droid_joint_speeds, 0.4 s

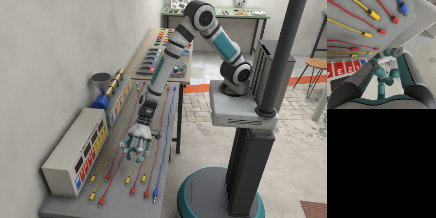R joints -29 34 119 -78 -29 41, 497 385 127, 19 66 -73, 21 70 68, 39, tips 0 28 100, 20 -6 147, 16 22 108, -16 21 108, -20 -6 147. Torso joints 736. Base. Camera 290 1096 872, 9 -82 -56, -99 -11 0

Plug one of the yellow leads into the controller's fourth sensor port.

[0.09, 0.35, -0.48, -1.02, -0.17, 0.47, 0.76, 0.000, 0.000, 0.000, 0.000, 0.000, 0.000, 0.000, 0.000, 0.000, 0.000, 0.000, 0.000, 0.000, 0.000, 0.000, 0.000, 0.000, 0.000, 0.000]
